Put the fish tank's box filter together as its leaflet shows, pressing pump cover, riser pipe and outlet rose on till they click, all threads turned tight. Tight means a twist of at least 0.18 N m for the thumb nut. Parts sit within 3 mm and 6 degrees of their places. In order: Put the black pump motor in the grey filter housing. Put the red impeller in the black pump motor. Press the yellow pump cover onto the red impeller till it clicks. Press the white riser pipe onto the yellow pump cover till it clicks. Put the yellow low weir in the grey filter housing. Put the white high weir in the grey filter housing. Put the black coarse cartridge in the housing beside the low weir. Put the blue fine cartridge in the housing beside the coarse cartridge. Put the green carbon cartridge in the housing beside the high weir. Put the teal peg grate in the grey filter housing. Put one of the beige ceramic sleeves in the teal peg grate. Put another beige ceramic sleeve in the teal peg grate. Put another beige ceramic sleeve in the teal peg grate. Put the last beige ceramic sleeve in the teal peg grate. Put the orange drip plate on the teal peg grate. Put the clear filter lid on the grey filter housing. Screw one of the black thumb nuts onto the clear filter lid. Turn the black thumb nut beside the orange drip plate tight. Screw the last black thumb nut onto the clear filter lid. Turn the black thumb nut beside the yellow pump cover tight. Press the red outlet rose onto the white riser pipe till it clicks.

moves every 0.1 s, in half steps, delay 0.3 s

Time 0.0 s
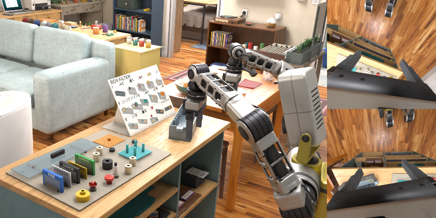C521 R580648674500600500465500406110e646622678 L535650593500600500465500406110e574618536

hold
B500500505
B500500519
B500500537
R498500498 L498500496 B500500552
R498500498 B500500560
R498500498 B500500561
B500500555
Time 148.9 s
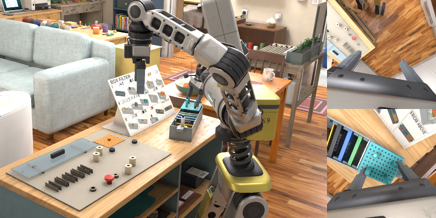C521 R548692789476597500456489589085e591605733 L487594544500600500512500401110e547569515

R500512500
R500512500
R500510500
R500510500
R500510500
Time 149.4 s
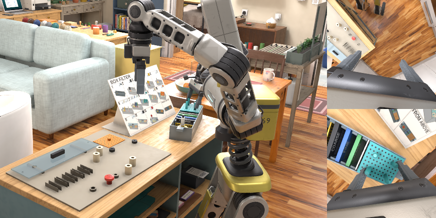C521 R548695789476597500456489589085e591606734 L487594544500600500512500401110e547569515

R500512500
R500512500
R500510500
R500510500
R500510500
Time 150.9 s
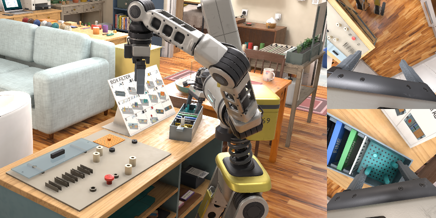C521 R548704789476597500456489589085e589611736 L487594544500600500512500401110e547569515

R502510500
R502512500
R502514500
R502516500
R500498500500500500500
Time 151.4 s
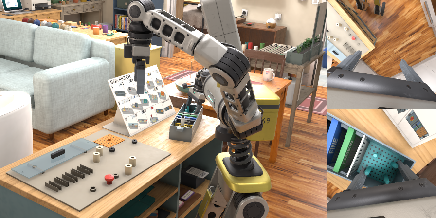C521 R548707789476597500457490590085e588613736 L487594543500600500512500401110e547569515

R502496500
R502496500502500502500
hold
hold
hold
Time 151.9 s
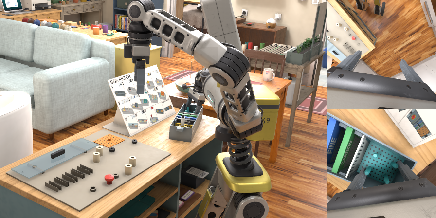C521 R548708789477597499457491590085e588613737 L487594544500600500512500401110e547569515

hold
R502498500500500494500
R500498500501500488500
R500500500501500486500
R498502500501500486500
R496504500499498486500
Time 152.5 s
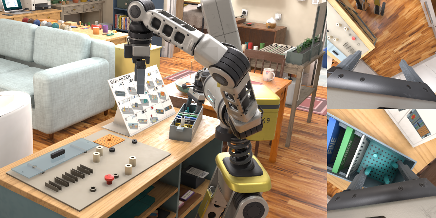C521 R548708789479598500457491590085e587613737 L487594544500600500512500401110e547569515

R496504500499498488500
R500504500501500492500
R504504498500500494500
R504504500500500494500
R504506500500500494500
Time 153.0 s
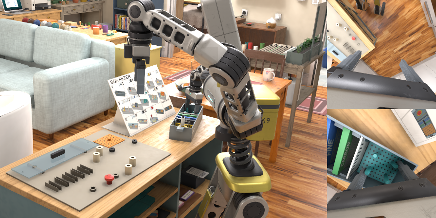C521 R547708789491600500455496589085e581610739 L487594544500600500512500401110e547569515

R506508498500500494500
R506510498500498494500
R508508499501498492500
R508508499
R508510499498496494500
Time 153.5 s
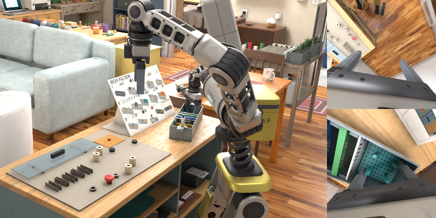C521 R548709789496600500456498590085e578610740 L487594543500600500512500401110e547569515

hold
hold
R500502502500500500500
hold
hold
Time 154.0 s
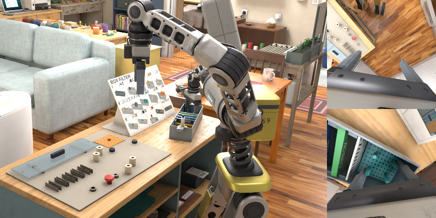C521 R548710789498600501457499590085e577610740 L487594543500600500512500401110e547569515

hold
R500500500500500500500
hold
hold
hold
R500500500500500500506
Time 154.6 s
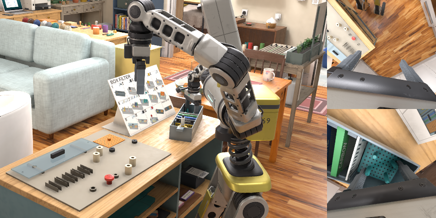C521 R548710789498600501457498590085e577610740 L487594543500600500512500401110e547569515

R502502500500498498500
R504506498498496496500
hold
hold
R504506498
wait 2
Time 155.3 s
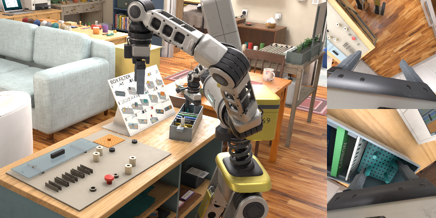C521 R548710789499600501457499590085e576610740 L487594543500600500512500401110e547569515

R502506496498496498510
R502504496498496498507
hold
R498498500
hold
hold
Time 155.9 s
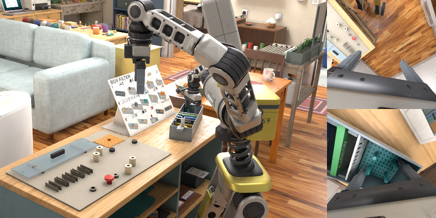C521 R549710789499600500456500590092e576610740 L487594544500600500512500401110e547569515

hold
R500474500
R498448498
R495426486500502500500
R484418469500504500495
R468434443500508500500
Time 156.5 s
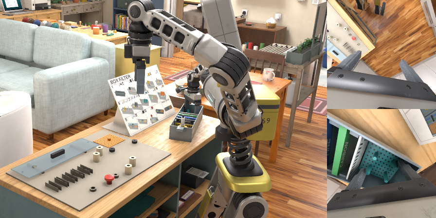C521 R548708789500600500455500589092e577609740 L487594544500600500512500401110e547569515

R454462420500512500494
R447486410500514500500
R445498405498516500494e487466487
R445502403498516500500
R445502405500516500494
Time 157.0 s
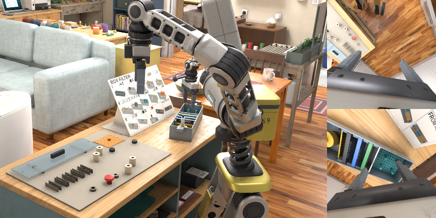C521 R543692780500600500459500591081e581594733 L487594544500600500512500401110e547569515

R445502405500516502500
R445502403498516502494
R447502406498516500500
R447502406498516500494
R445502405498516500500e455504509
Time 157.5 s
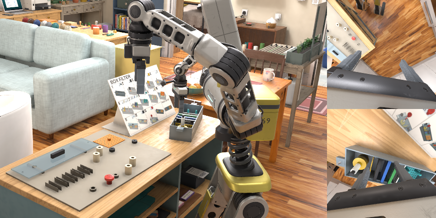C521 R527691751500600501474499597069e574585731 L487594544500600500512500401110e547569515

R445500405500516502495
R447502404500516502500
R449502404498516500494
R449502404498516500500
R451502406500516500500
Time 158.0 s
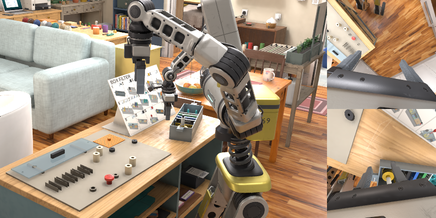C521 R514691728500600500487500599052e561583732 L487594544500600500512500401110e547569515

R460502423500514500500
R469500439500510502500
R474500446498506502500
R478500452498508500500e480610521
R480500468500508500500e481574511
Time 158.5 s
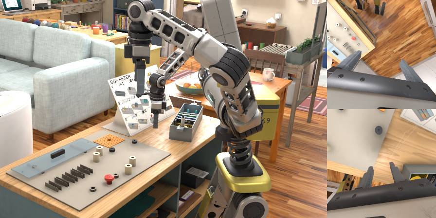C521 R500692700501600501502499600046e546597738 L487594544500600500512500401110e547569515

R486500475500506502500e469508492
R486500473500504502500e461466485
R488500471e454458476
R488500473500502500500e456462477
R488500475498504500500e462472477
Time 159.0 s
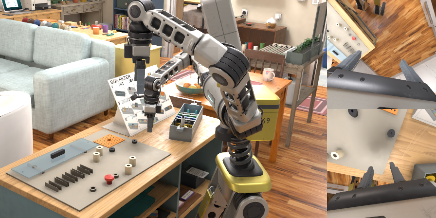C521 R494692689500600501509499600046e539614741 L487594544500600500512500401110e547569515

R488500475498504500500
R487500467500504500500
R475500440500510500500
R463502413500514500500
R460504401500514500500
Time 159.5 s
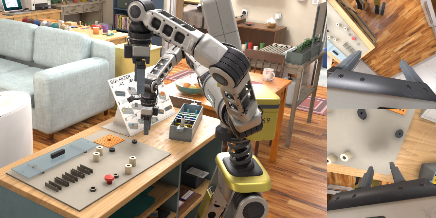C521 R491692682500600500512500599046e528604734 L487594544500600500512500401110e547569515

R462512401498514500500e417494411
R467532413e428520424
R473550434e439532435
R483550463500502502500e459528455
R493540487
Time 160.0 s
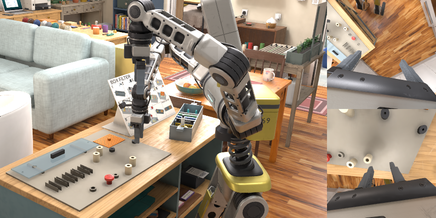C521 R482693660500600501523499597046e505596713 L487594543500600500512500401110e547569515

R498524498
R498512502
hold
hold
hold
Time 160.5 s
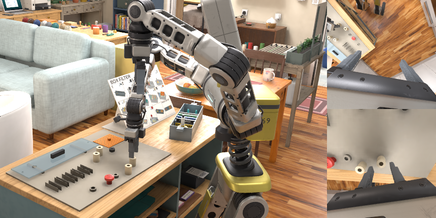C521 R478704650500600501525499597046e495602702 L487594544500600500512500401110e547569515

hold
hold
R498512500e495496488
R498516502e493494483
R498510502e497496492
R500502500
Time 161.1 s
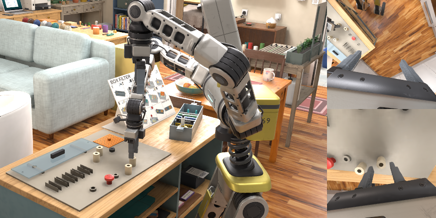C521 R478705650500600500525500597046e494603702 L487594544500600500512500401110e547569515

hold
hold
R500480500498500500460
R500458500498500500460
R500444500500500500469
R500438500
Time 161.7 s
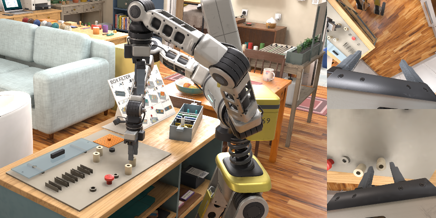C521 R478707650500600501525500597046e494602700 L487594544500600500512500401110e547569515

R500448500
R500464502
R500480500
hold
hold
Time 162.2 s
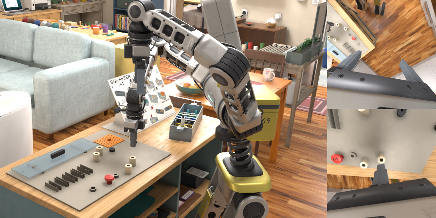C521 R478693650500600500525500597000e499594704 L487594544500600500512500401110e547569515

hold
R500500502
R498500504500502500500
R495498512500506502500
R490494519500510502500
R486490525500514504500
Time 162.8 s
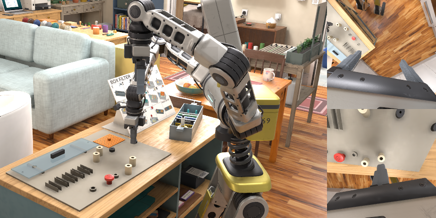C521 R478691650500600500525500597000e500593705 L487594544500600500512500401110e547569515

R483488533502518504500e519488517
R483486541502522504500e523484520
R482486547500528506500e528486526
R482484553498532506500e534486531
R481482559496534506500e540488533
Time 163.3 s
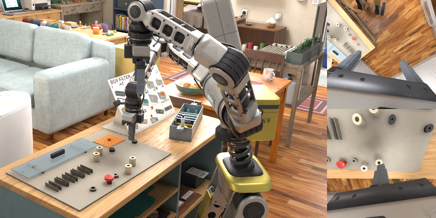C521 R475689656497600500535501594000e503592708 L487594544500600500512500401110e547569515

R483480561495536508500e543490535
R485480563493540508500e547492538
R489482565491544507500e551496540
R493484566490544505500e553502540
R499488562488544505500e555508540
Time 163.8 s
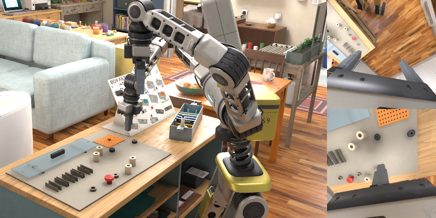C521 R470684671491600499562506578000e513589717 L487594544500600500512500401110e547569515

R503492558486544505500e559514541
R506496553484540503500e557522539
R510502547484536503500
R515508539484532501500
R518512529484524499500e546540532
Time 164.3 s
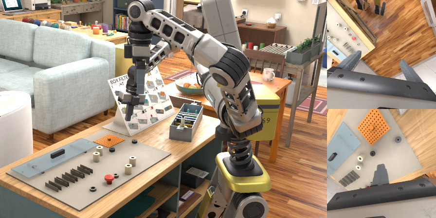C521 R469680687485599493586516549000e528590729 L487594544500600500512500401110e547569515

R519518519484516499500e540548529
R519524510486510497500e532552525
R520526498486504495500e525556520
R519528485486498497500e523560518
R518530473488492497500e511562513
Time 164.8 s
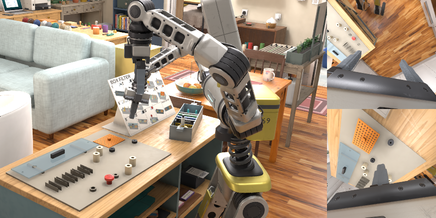C521 R473683698480596481596523517000e542601738 L487594544500600500512500401110e547569515

R515530459488488497500e503566510
R510528449486484497500e492566505
R507524440486482497500
R507522436490478497500e472558496
R505516430492474499500e465552491
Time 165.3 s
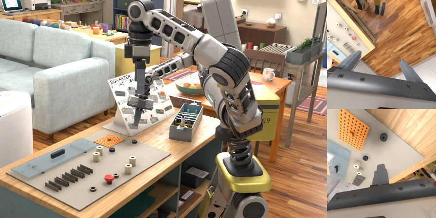C521 R478690692484594469596522518000e547617743 L487594544500600500512500401110e547569515

R504510426492472499500e457542487
R504508428496470500500e449534482
R503504430500468502500e447528480
R505500434502468504500e448520478
R505498440504466504500e446510476
